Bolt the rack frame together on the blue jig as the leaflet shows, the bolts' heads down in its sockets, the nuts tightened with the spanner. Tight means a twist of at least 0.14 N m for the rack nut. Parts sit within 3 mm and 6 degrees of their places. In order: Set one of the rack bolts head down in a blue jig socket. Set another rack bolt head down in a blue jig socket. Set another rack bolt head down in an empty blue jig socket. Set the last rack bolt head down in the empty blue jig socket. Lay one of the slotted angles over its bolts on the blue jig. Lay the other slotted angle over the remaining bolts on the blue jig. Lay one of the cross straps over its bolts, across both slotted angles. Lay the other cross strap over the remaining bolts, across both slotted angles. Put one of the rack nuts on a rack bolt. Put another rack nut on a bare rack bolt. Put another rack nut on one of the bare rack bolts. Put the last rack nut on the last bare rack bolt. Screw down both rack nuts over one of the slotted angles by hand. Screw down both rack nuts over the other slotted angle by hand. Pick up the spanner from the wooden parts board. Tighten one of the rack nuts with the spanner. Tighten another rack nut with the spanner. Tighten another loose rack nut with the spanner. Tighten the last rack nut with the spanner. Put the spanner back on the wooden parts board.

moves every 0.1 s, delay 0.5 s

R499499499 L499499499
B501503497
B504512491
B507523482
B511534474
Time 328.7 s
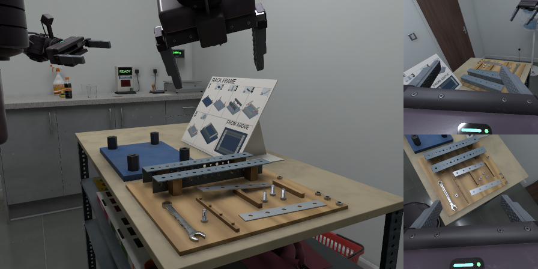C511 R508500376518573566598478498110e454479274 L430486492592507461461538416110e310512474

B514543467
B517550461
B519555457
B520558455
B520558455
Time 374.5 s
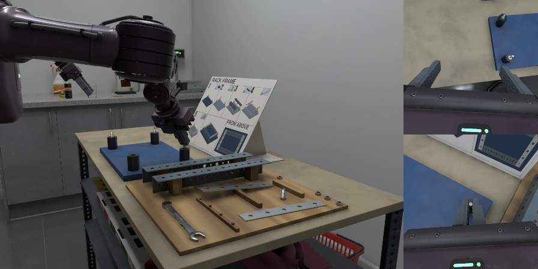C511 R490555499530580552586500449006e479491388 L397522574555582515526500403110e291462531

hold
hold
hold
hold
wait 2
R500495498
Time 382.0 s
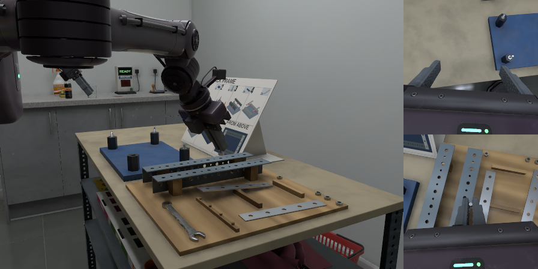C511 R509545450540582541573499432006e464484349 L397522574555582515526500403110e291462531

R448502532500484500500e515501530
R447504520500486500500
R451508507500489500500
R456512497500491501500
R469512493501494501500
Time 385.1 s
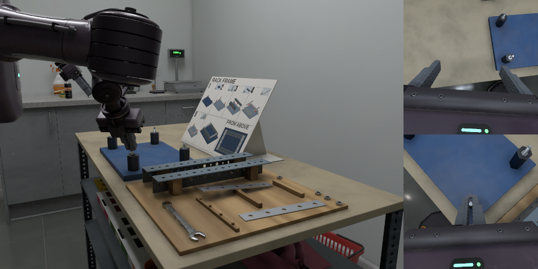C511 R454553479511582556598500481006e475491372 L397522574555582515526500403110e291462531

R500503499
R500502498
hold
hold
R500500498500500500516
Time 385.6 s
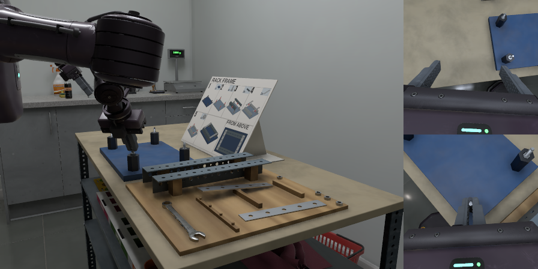C511 R454554481511582556598500480006e476492373 L397522574555582515526500403110e291462531

hold
hold
hold
hold
hold
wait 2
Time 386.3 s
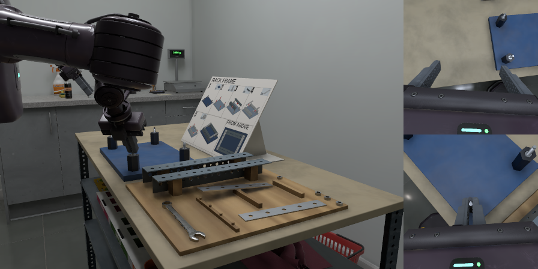C511 R454555481511582556598500480006e475492372 L397522574555582515526500404110e291462531

hold
R499496499
R501491500
R507486502500502500500
R516483503500505500538
R528483499500509500500
R538485493500514500500e499487495
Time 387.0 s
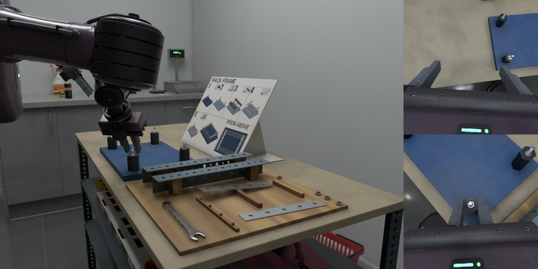C511 R454555481511582556598500480022e475492373 L397522574555582515526500403110e291462531

R545491482500519500500
R549495472500522500500
R550498464500524500500
R550499462500526499500
R550501464500526499500
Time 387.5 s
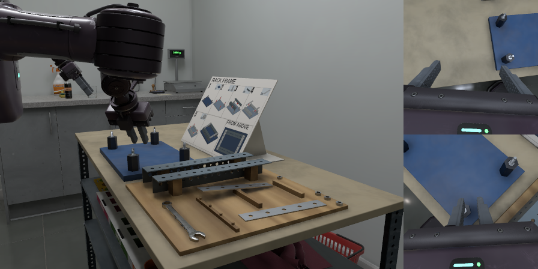C511 R464547481517582554595500470022e476487372 L397522574555582515526500404110e291462531

R551503467500525500500
R546506472500522500500
R538507478500518499500e500500500
R526508485500512499500e501499501
R515506492500507500500
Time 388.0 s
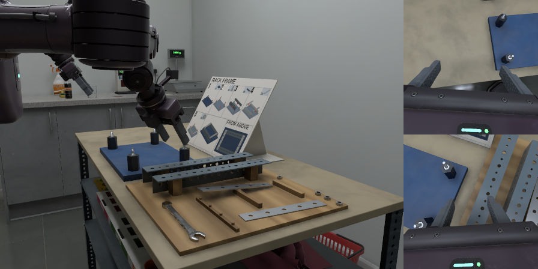C511 R491545464539582542573500431060e472485361 L397522574555582515526500403110e291462531

R506503496
R501500499500501499500
R499500499
R499500499500500500500
hold
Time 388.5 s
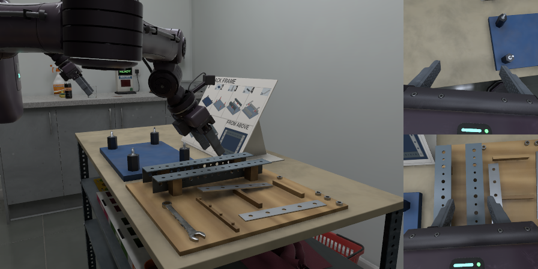C511 R512549452551582526546500411060e471485360 L397522574555582515526500403110e291462531

R499502500
R499506500
R499511499
R499516499
R499518499
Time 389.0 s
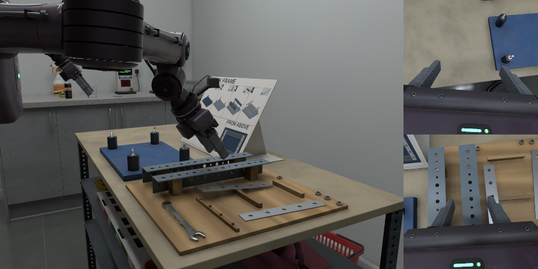C511 R513550452552582525544500410060e471485360 L397522574555582515526500403110e291462531

R499517499
R500514499
R500511499
R499507499
R499503499
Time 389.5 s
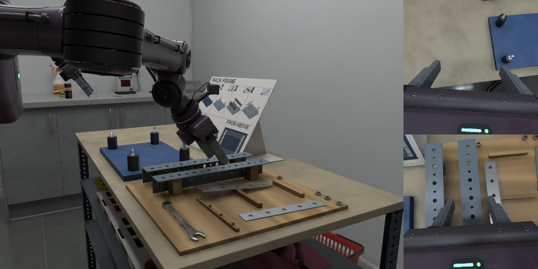C511 R513556452551582525544500410060e471488360 L397522574555582515526500403110e291462531

R499501499
hold
hold
R500499499500500500460
R500499499500500500460
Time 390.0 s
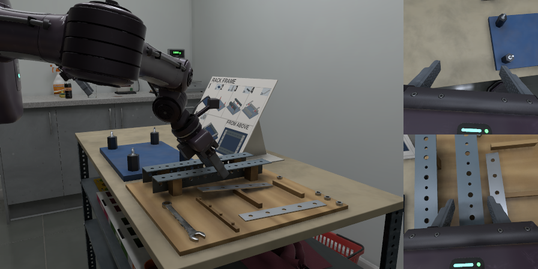C511 R513563452551582525544500410060e471490360 L397522574555582515526500403110e291462531

R500499499500500500460
hold
R499500499501500500460
R499500499501500500460
R499500499500500500490
R499500499500500500490
R499500499500500500490
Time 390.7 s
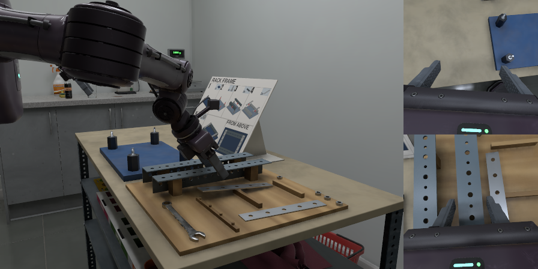C511 R513563452551582525544500410043e471490360 L397522574555582515526500403110e291462531

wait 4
R499495499
R499490499
R500480501
R497472502501499500500
R493464506501496499500
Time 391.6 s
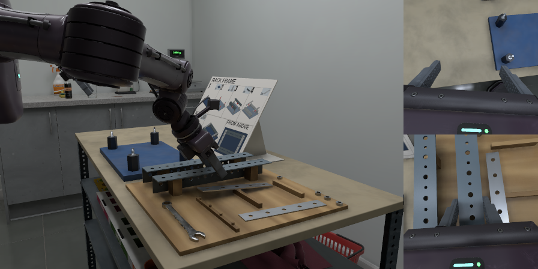C511 R513563452551582525544500410042e471490360 L397522574555582515526500403110e291462531

R489462511500493499500
R483466519500489500500
R477473526500485500500e506490511
R472482532501481499500e505492512
R468490535501479500500 Le501500502
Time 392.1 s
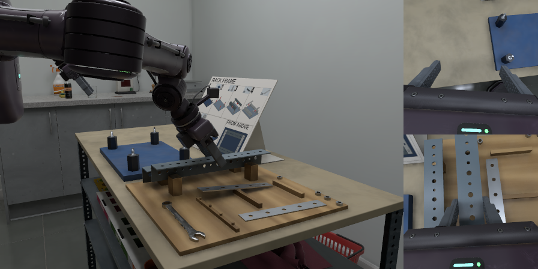C511 R512552453550582527547500412042e471487360 L397522574555582515526500403110e291462531

R466496535500479500500
R466497536501479500500
R465499535501478500500
R466497535501478500500
R466498534500479500500
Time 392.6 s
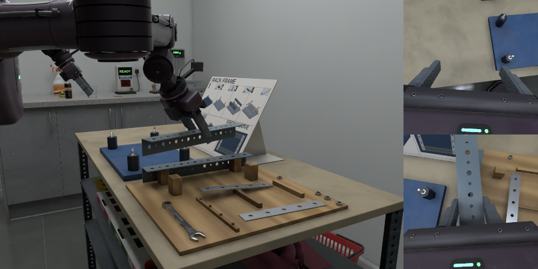C511 R499540469540582541572500430042e474482366 L397522574555582515526500403110e291463531

R466498534500479500500
R466498534501478500500
R466498533501478500500
R465498532501479500500
R465498532500479500500
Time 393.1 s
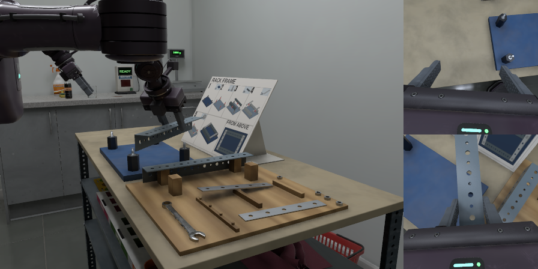C511 R480540489519582553594500466042e478483379 L397522574555582515526500403110e291462531

R466498533500478500500
R467498532501479500500
R469499528501481500500
R473501524501483500500
R481501516501488501500
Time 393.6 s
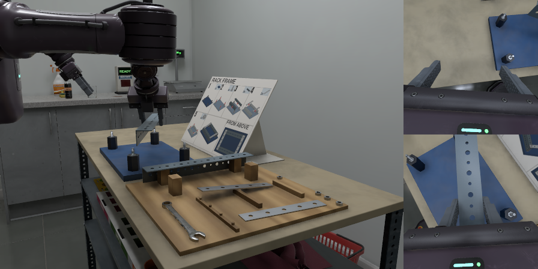C511 R461540509495582556600500508042e479484397 L397522574555582515526500404110e291462531

R489501509500493501500
R495500503500497500500
hold
hold
hold
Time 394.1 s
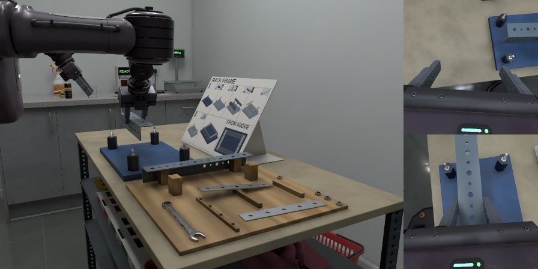C511 R446542525476582552591500542042e477484415 L397522574555582515526500404110e291462531

R498498496
R496499493
R494499489
R492500484
R489501480
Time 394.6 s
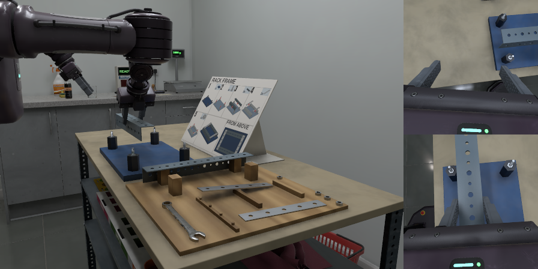C511 R445542526475582551590500544042e476483417 L397522574555582515526500403110e291462531

R488502479
R489504481
R492507484
R494512489
R496515494
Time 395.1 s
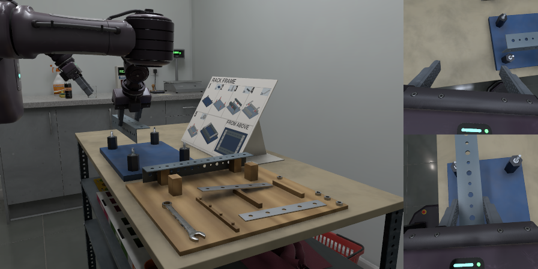C511 R441543520475582551590500544042e477485412 L397522574555582515526500403110e291462531

R498515496
R500512497
R500508498
R500504498
R499501498
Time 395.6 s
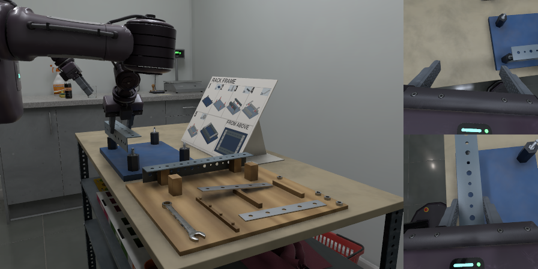C511 R437549513475582551590500544042e478489407 L397522574555582515526500403110e291462531

hold
hold
hold
R500498499
R500499499
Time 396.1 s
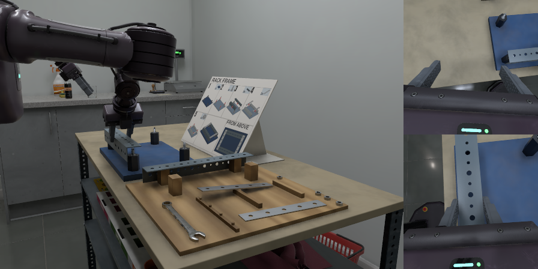C511 R437554513475582551590500544042e478491407 L397522574555582515526500403110e291462531

hold
R499501498
R499502498
R500503498
R500503498
R500503498
R500502499
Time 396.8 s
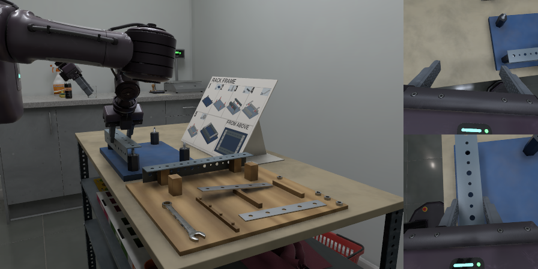C511 R437555513475582551590500544042e478492407 L397522574555582515526500403110e291462531

R500502499
R499503498
R499503498
R500503498
R500502499
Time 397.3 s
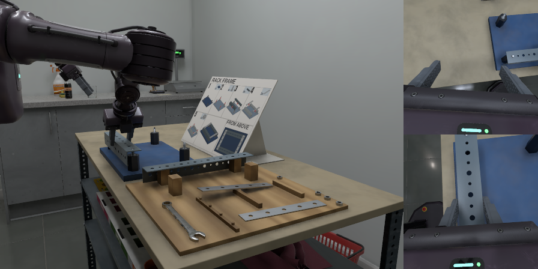C511 R437557513475582551590500544042e477493407 L397522574555582515526500403110e291462531

R499501499
hold
hold
hold
R500499498
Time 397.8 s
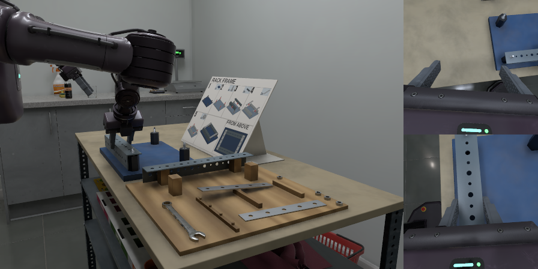C511 R437560513475582551590500544042e477494407 L397522574555582515526500403110e291462531

R500500498500500500518
hold
hold
hold
hold
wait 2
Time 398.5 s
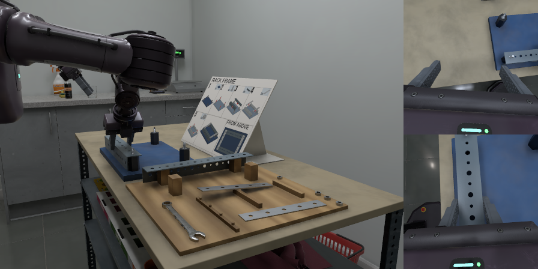C511 R437561513475582551590500544044e477495407 L397522574555582515526500403110e291462531

hold
R499495499
R500489498
R505479495500502500500
R511472490500505500486 L501499499500500500460
R522472480500509500500e505482477 L507500500500500500460
R533477471499514500500e505485464 L515501502500499500460
R543485463499518500500 L529502504500499500460
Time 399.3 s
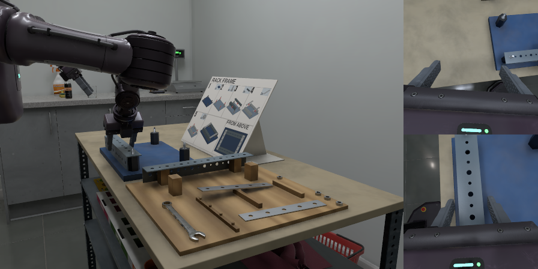C511 R437559513475582551590500544060e477494407 L397522574555582515526500403110e291462531

R549493458499521500500 L541505504500499500470
R552498456499522499500 L551507500501498500500
R551500455499522500500 L555507493
R551500454499523500500 L552507481500498500500
R552500454498523500500e487493461 L548508470
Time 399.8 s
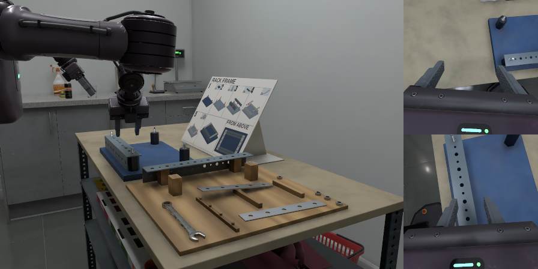C511 R449546503484582554596500527046e479487390 L402522575555582515527500404082e296464539

R551499454498522500500 L543507460501498500500
R552499454499522500500 L539508453501498500500e564535522
R552500453499523500500 L536508449501498499500e565525514
R552500452499523500500 L533508447500498499500e565512508
R551499453499523500500 L529509445500498500500e567498503
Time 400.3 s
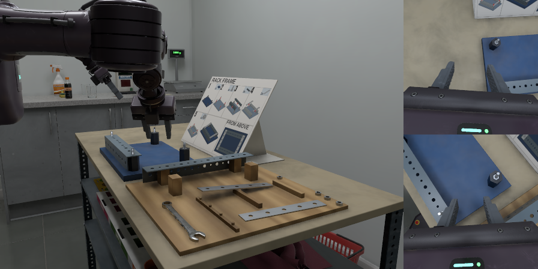C511 R478546478508584554599500484046e473485364 L431527571554582516530499404060e322478563

R551499453499522501500 L526510443500498500500e567482498
R551500453499522501500 L522511442500498500500e567473492
R550501453499523500500 L519511443500498500500e568468483
R547505455499522500500 L520511445500498500500e569465472
R543512458499520500500 L524512447500497500500e566464463
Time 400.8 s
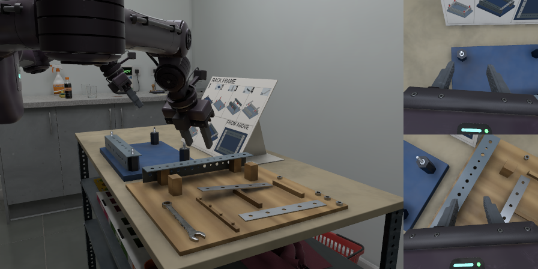C511 R507546452530585544583500444046e464483349 L451532544554582519533499406060e358488570

R536521465499517500500 L530512451499497500500e559463455
R528527474499513500500 L536511454499498500500e551464448
R517525484499508500500 L540510457500498500500e545468441
R507518492500504500500 L542509458500498500500e539484441
R501509498 L542507457e533503447
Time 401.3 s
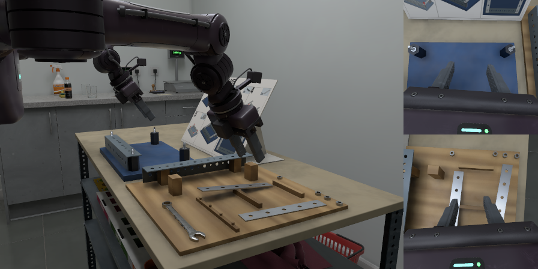C511 R535548426543586527552501414046e462483346 L465538512553582522537500407060e395470557

L541506458499499500500
L536507462499498500500
L530509468
L520508478
L511507487499500500500
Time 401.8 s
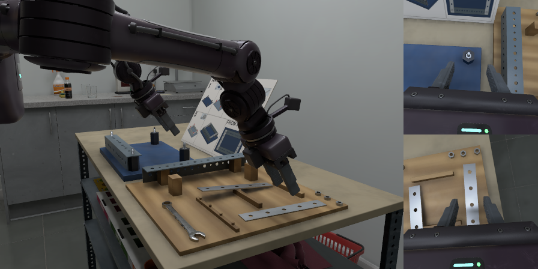C511 R547560414546587518536501407046e463486348 L487545487552582525542501409060e419458526

L503504494e504511493
L499501498
hold
hold
hold
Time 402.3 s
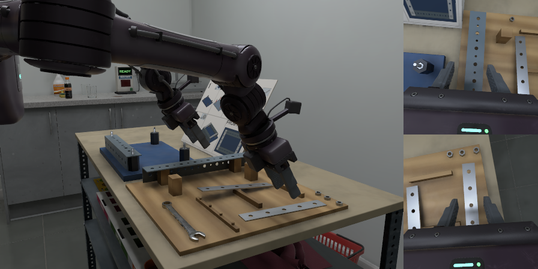C511 R547561414546587518536501407046e464486348 L504549470551582526544501410060e427465507

hold
R498498501 L498499501
R497498502 L498499502
hold
hold
L498499500
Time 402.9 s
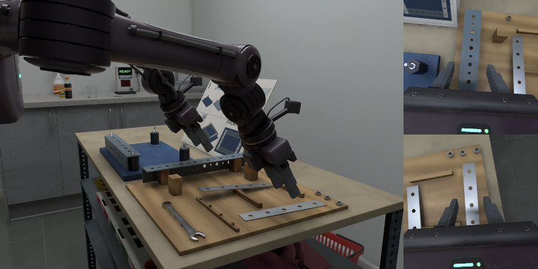C511 R547560415547587518536501407046e464486348 L504550469551582525544500410060e427467507

hold
L498501500
L498504501
L498508501
L499513500
L499516500
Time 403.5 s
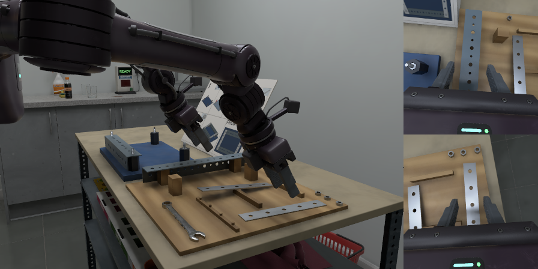C511 R546560415547587518536501407046e464486348 L504550470551582525544500410060e427467507

L498517501
L498515501500500499500
L498512500
L498508500
L498505500
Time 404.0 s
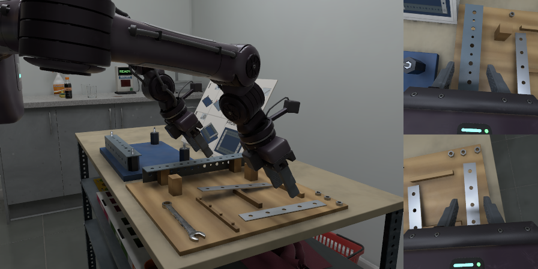C511 R546560415547587518536501407046e464486348 L504556470551582525544500410060e428470507

hold
L499500501
L499500501500500500460
L498499501500500500460
L498499500500500500460
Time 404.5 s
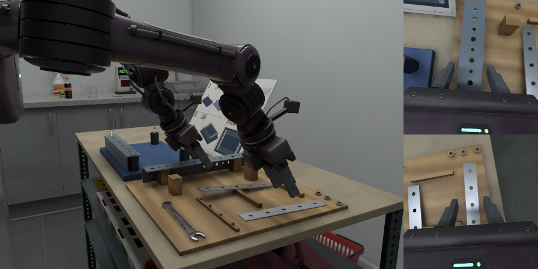C511 R546560415547587518536501407046e464486348 L504562470552582525544500410060e428474506

hold
hold
L499499501500500500460
L499499500500500500490
L499499500500500500490
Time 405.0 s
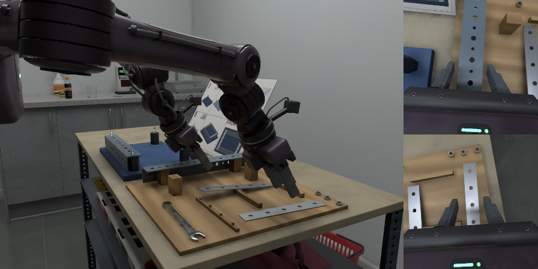C511 R546560415547587518536501407046e464486348 L504563470551582526544500410060e428474506

L499499500500500500490
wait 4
L498495501
L498489501
L498480502
L497474502500501499500
L494466504500505499500
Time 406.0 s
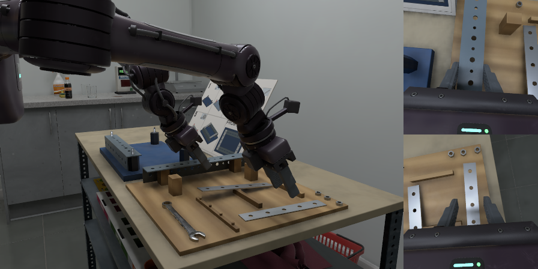C511 R546560415547587518536501407046e464486348 L504563470551582526544500410042e428474506

L492463509500509500500
L489467514500513500500
L486474518500516500500
L484482520500519500500e477484541
L483489520500521500500
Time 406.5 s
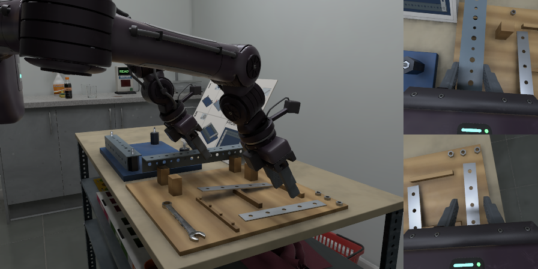C511 R547560415547587518536501407046e463486348 L503552470552582524541500409042e427467510

L482495521500521500500
L481497521500521500500
L481498521500521500500
L481498521500520500500
L481498521500520499500
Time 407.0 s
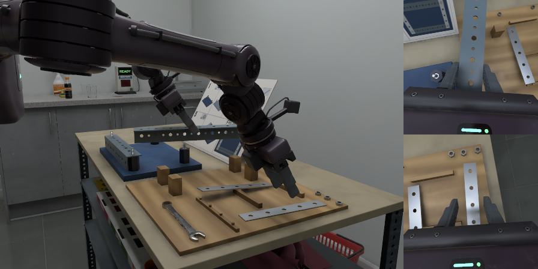C511 R546560415546587518536501407046e464486348 L497540480557582505509500400042e415457533

L481498521500521499500
L481498521501521500500e472501518
L481498521501521500500e475499514
L480498521500521500500e477501512
L480498522500521500500e479502510
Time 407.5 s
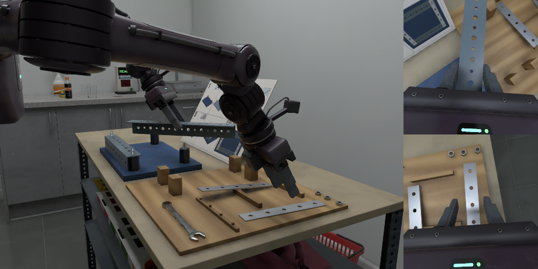C511 R546560415546587518536501407046e463486348 L487540492555582481468500405042e397458553

L480499523500521499500e484501506
L480500522500520499500
L482501520500518500500
L483503517501516500500
L488502512501512500500
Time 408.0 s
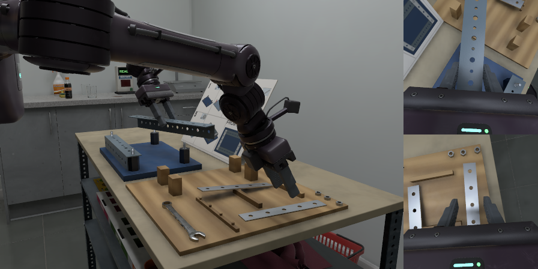C511 R546560415546587518536501407046e463486348 L477540503542582461432500427042e382459562

L493501508500507500500
L496500504
L497499501
hold
hold
